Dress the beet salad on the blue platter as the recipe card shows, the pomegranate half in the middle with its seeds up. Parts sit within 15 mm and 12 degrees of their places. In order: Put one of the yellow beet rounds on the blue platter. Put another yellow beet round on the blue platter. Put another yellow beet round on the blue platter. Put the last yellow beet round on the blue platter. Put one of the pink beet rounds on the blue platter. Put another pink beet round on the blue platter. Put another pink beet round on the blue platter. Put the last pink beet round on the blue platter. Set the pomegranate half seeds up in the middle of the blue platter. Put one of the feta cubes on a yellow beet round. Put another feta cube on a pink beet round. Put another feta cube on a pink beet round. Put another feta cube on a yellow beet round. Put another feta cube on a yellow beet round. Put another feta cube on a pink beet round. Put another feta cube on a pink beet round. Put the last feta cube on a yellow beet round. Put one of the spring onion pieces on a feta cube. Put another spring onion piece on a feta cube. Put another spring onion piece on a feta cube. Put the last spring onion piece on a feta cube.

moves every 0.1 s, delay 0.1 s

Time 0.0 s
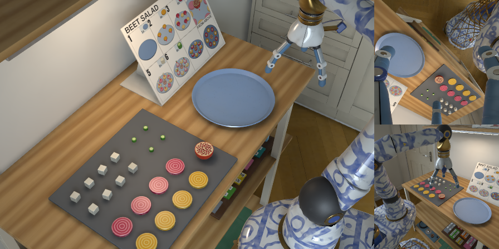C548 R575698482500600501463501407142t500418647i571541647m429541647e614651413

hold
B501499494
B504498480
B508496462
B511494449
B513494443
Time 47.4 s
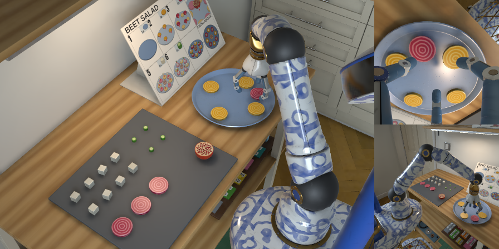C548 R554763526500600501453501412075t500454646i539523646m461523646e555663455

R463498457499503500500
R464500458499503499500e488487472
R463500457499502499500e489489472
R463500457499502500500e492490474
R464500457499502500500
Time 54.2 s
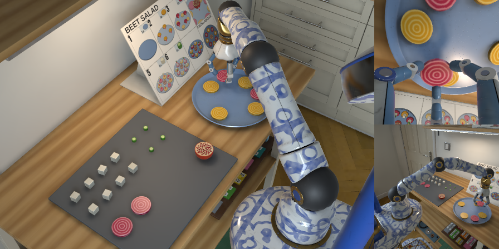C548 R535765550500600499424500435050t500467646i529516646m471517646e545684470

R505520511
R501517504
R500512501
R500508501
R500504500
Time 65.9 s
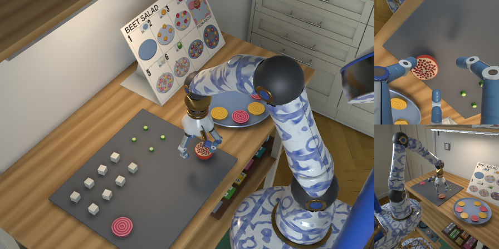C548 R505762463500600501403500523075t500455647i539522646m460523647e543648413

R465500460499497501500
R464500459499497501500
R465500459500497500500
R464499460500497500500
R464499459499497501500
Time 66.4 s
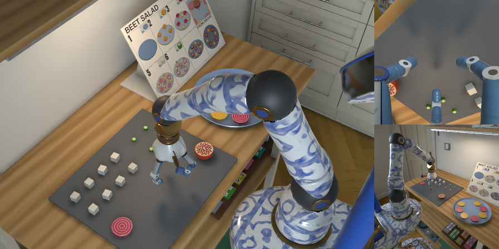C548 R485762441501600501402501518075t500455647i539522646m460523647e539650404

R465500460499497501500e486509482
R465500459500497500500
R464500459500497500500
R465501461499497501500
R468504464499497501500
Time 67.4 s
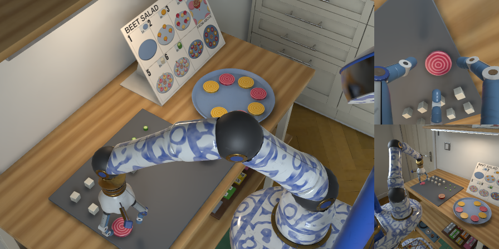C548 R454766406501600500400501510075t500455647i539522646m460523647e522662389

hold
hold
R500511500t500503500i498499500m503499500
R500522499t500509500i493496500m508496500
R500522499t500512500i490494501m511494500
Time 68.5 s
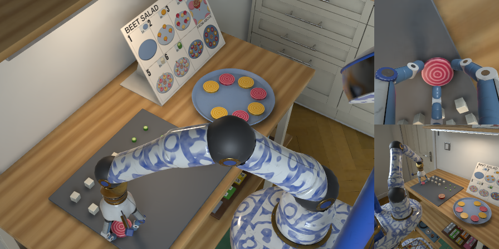C548 R454774405499600500400499510053t500468647i531518647m470518647e519665389

hold
Ri490494497
R500503501
R500498501
R501490501
R503479505e509491500
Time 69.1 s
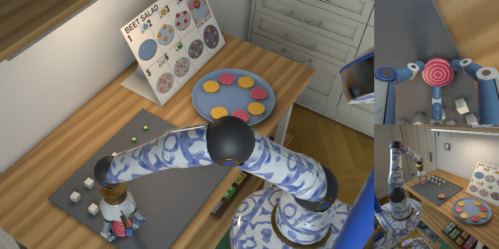C548 R454774406500600500400500510050t500469646i530517646m471517646e519665389

R505474509e512489502
R504483507
hold
hold
hold
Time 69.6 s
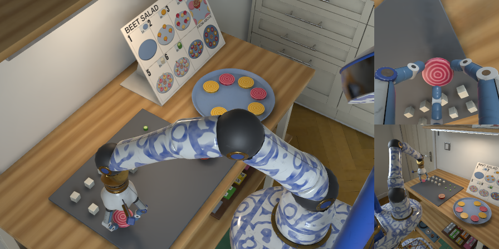C548 R455766408500600500400500510050t500469646i530517646m471517646e523661389

R507499513500499500500
R514499527500498500500
R520500539499497500500
R523500546500497500500
R525500548500497500500
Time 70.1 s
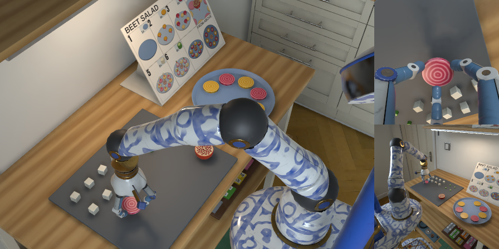C548 R462766421500600500400500506050t500469646i530517646m471517646e525659395

R526500548500497500500
R525500549500497500500e505496519
R524499548500497499500
R525499548501497499500
R525500549501497500500
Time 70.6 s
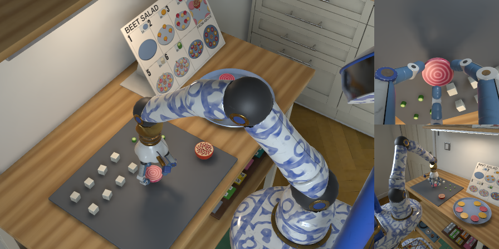C548 R476766447500600499400500500050t500469646i530517646m471517646e528656406

R525500548500497500500
R525500549500496500500
R525500549500496500500
R525500548501497500500e499505522
R525499549501497500500
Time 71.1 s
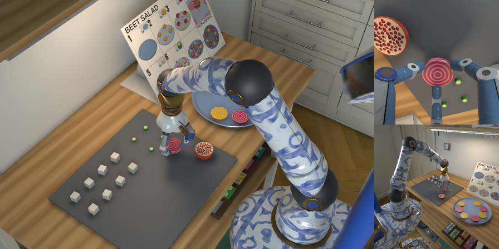C548 R490766474500600499400500494050t500469646i530517646m471517646e530656420

R524500548501497500500
R524500549500497500500
R525500549500497500500
R525500549501497500500
R525500549501497500500
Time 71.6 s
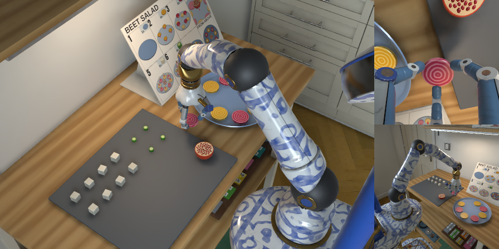C548 R504766500500600499401500488050t500469646i530517646m471517646e531661435

R525502549501497500500e503517530
R524504547501497500500e503519530
R520508540e504520528
R515513530501498500500e503518523
R509515518e501513515
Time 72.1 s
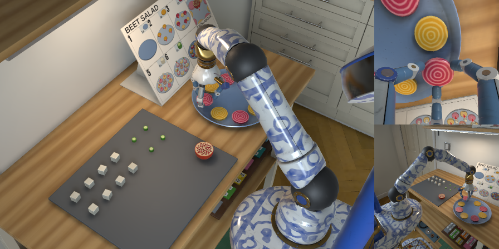C548 R516769524500600499401500483050t500469646i530517646m471517646e533671451

R504515508501499501500e500508509
R501512502
R501508500
R500504500
hold
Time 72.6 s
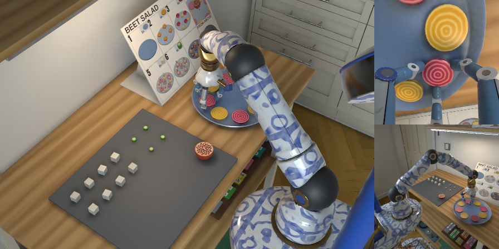C548 R518775528500600500402500481050t500469646i530517646m471517646e533675457

hold
Rt500504499i495497499m504497499
R500500500t500501500i499500500m500500501
Rt500499500i501501500m499501500
Rt500498500i501501500m499501500
Rt500498500i502501500m498501500
R500500500t500497500i502501500m497501500
R500494500t500489500i508505500m491505500
R500486498t500488500m489506500
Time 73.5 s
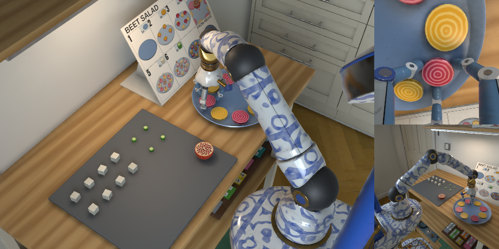C548 R518775528500600500402500481057t500465646i533518646m468518646e533675456

R499477490t500492500i505503500m493504500
R498472480m498501500
R497476467
R496484457
R496492451
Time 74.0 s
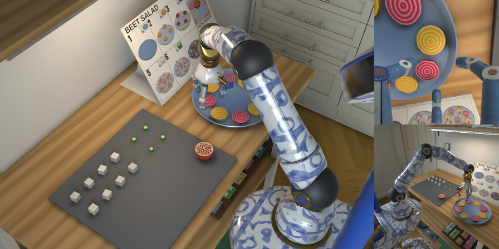C548 R517763517499600501402499481074t500455646i539522646m461523646e536666448

R496497449
R495499449499500499500
R495500450e507483469
R495500450e509485470
R496500451e512486472
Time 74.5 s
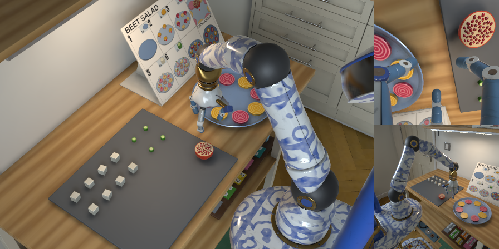C548 R514762490500600501402500482074t500455646i539522646m461523646e540654430

R497501456
R497502463
R497503473
R498504482
R499502491
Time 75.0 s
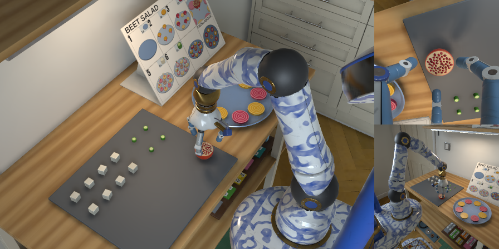C548 R512763470500600501402500482074t500455646i539522646m461523646e546648418

hold
R500500500
R500500500
R500502500t500503500i498499500m502499500
R501511500t500505500i496498500m504498500
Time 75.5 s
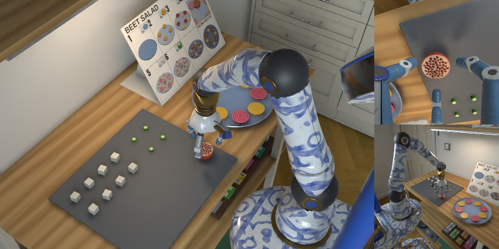C548 R512764469500600500402500481074t500455646i539522646m461523646e547648417

R502519501t500505500
R501520501t500505500i496498500m504498500
R501515500t500505500i496498500m504498500
R501508500t500505500i496498500m504498500
Rt500505500i496498500m504497500
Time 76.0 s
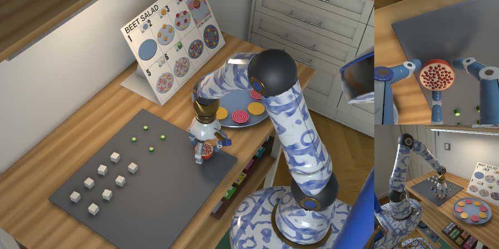C548 R513772469500600500402500481061t500463647i534519646m466520646e542650421

Rt500505500i496498500m504497500
Rt500505500i496498500m504498500
Rt500502500i496498500m504498500
R500499500t500502499i497498499m503498499
R500495500t500506498i492495498m508495498
R500490501t500511496i487492495m513492495
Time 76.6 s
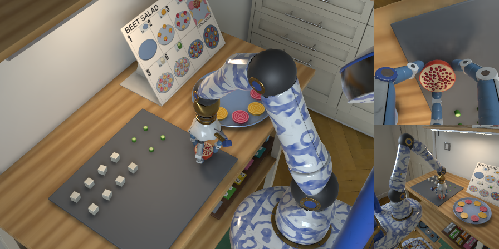C548 R513772469500600500402500481052t500468647i530517647m470518647e542650421

R502482505i486492495m514492495
R504477509
R503484507
R501494503
hold
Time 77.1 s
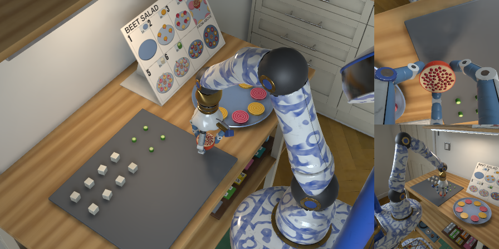C548 R514764472500600500402500481049t500469646i529516646m471517646e546648419

hold
hold
R506500514
R512500529
R518500541
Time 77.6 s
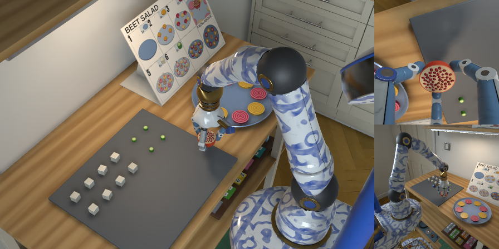C548 R516764476500600500402500482049t500469646i529516646m471517646e546648420

R521500548
R523499551e491513528
R523500551
R523500551
R523500552
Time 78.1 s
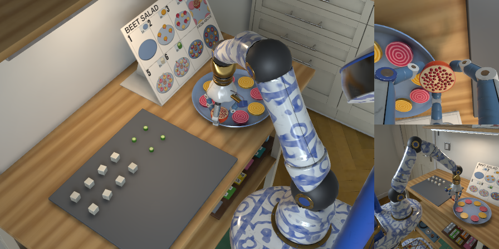C548 R528764502500600499402500481049t500469646i529516646m471517646e542654434

R522501552
R521503550
R519508544
R516512535
R510514522e499517518
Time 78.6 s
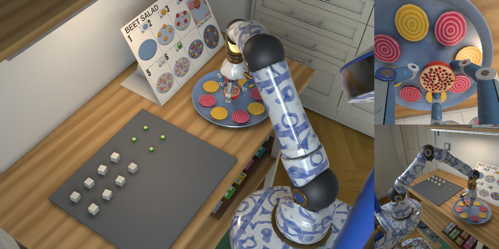C548 R539766528500600499402500481049t500469646i529516646m471517646e543666454

R504515510
R501513503
R500509500
R500504499
hold
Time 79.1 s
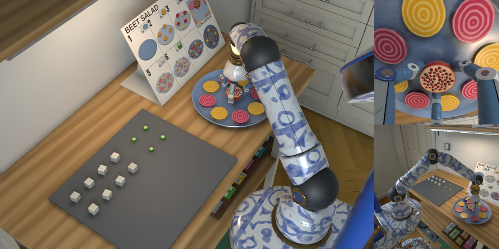C548 R541773532500600500402500481049t500469646i529516646m471517646e543672460

hold
Rt500507498i491495497m510494497
R499499500t500502499i497498499m503498499
Rt500499500i501500500m499500500
R500499500t500499500i501501500m499501500
Rt500498500i501501500m499501500
R500498500t500498500i502501500m498501500
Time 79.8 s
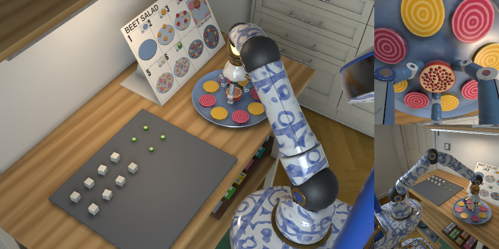C548 R541773532500600500402500481053t500467646i530517646m469518646e543672460

R500492500t500493500i505503500m495503500
R499484499t500490500i508505500m491505500
R491479491500497500500t500491500m493504500
R481478481500494500500m496502500
R471484472500491500500
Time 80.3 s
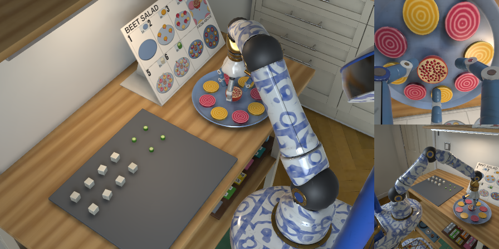C548 R538766529500600500402500478071t500457646i538522646m462522646e543669457

R467492468499491500500
R478497479499494500500
R492499493t500499501
hold
hold
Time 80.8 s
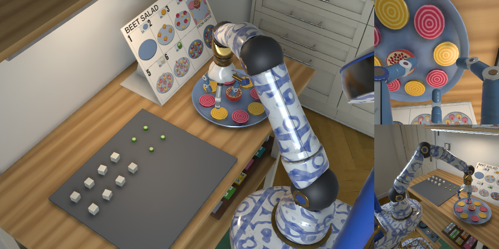C548 R528762519500600500405500468073t500455647i539523646m461522646e541663447

R489500489500497500500t500503500i498499501m502499501
R477500478500494500500t500509500i493496501m507496501
R467499469500491500500t500512499i490494500m510494500e490493479
R462500463500490500500t500512500i490494500m511494500
R460500461500490500500t500503499i496498499m504498499
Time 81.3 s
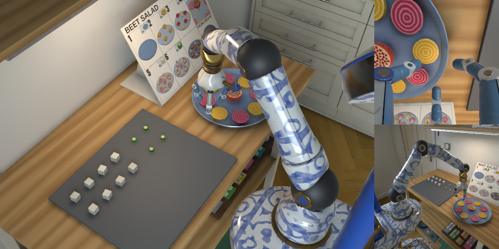C548 R517762509500600500409500459057t500464647i532518647m468518647e538660442

R460500461499489500500t500506499i492495498m508496498
R460500462499489500500t500502500i497498500m502499500
R460500462500489500500t500504499i496497499m505497499
R459499462500489500500t500500501i501500501m499500501
R459499462499490500500e487501483
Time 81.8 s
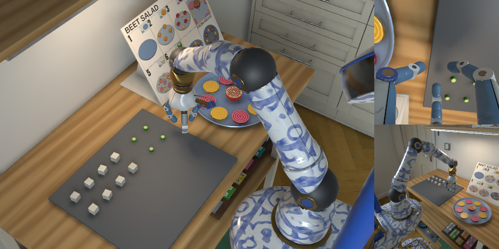C548 R494762488500600501419501441041t500471646i525514646m475514646e534658431

R460500462499490500500i501501501e486503483
R460500461500489500500
R460500461500489500500
R460501462499489501500
R463502466499490501500
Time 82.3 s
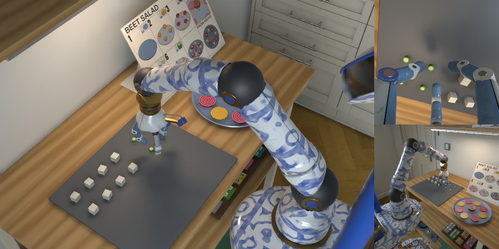C548 R472762467501600500432501426044t500470647i526515647m474515647e527659422

R468504470500491501500
R477507477500494500500
R486508486500496500500
R493505494
hold
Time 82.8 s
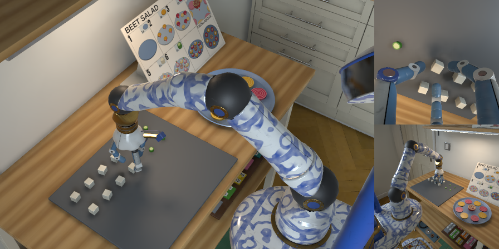C548 R459766455501600500442501418044t500470647i526515647m474515647e520664418

hold
hold
R500510500t500506500i495497500m505498500
R499519501t500512500i490494500m510495500
R499519501t500513500i490494500m511494500
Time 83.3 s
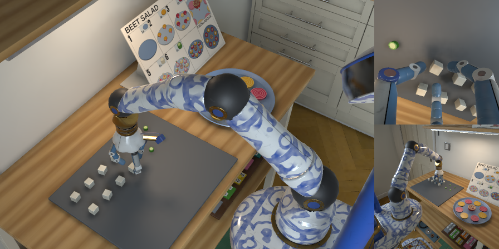C548 R458769455500600500442500418039t500473647i524514647m476514647e519664418

R500513500t500502499i497498499m503498499
R501507500t500505498i493496497m507496497
Rt500504498
R500500500
hold
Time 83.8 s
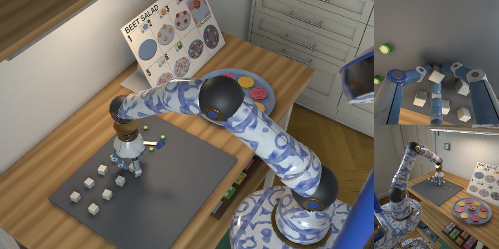C548 R458774455500600500442500418021t500483646i517509646m483509646e517667419

hold
R500499500
R500496500e500499496
R501490501
R504481504500501500500
R507476507
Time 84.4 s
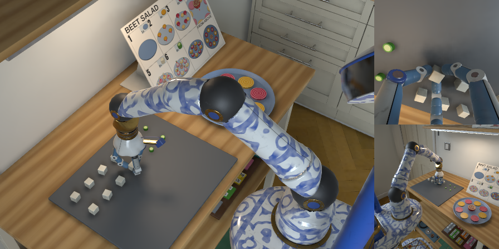C548 R458771455500600500442500419021t500483646i517509646m483509646e517666418

R505483506
hold
hold
hold
R510495509
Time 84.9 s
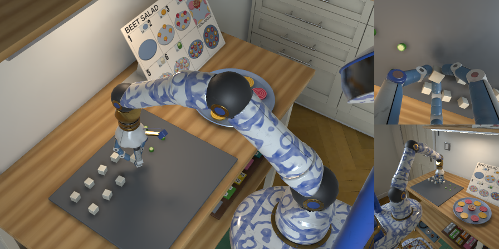C548 R460765457500600500441500419020t500483646i517509646m483509646e521663419

R520492520
R529492530
R535496535
R538498538
R538500539
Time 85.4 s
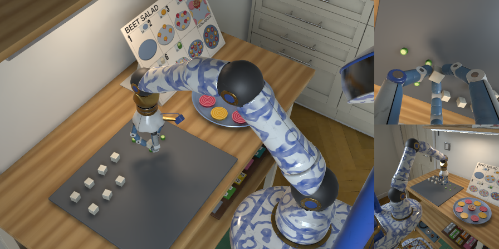C548 R474762471500600500441500419020t500483646i517509646m483509646e527660423

R538500538500499500500e511498515
R538500538e510499515
R538500538
R538500539
R538500540
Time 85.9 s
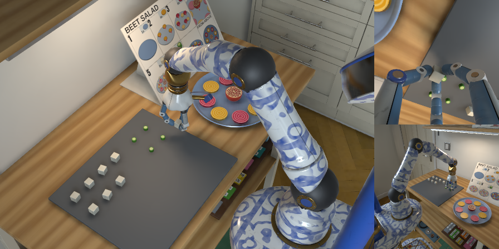C548 R495762492500600500442500418020t500483646i517509646m483509646e534658432

R538500539
R538500538i494499498m506499498
R538499539500500500500
R538499539e509509522
R538500538e508510522
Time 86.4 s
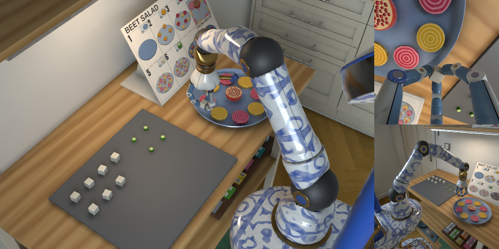C548 R516762513500600499442499418020t500483646i517509646m484510646e540661444

R538500538i494498498e511512523
R538500538m506498498e513513525
R538500539e513515526
R538501539e514518527
R538503539
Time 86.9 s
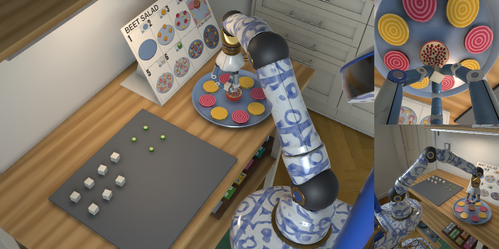C548 R537762534500600499442499418020t500483646i517510646m484510646e546668458

R537505537
R531510531
R523514524
R513516514
R505516506
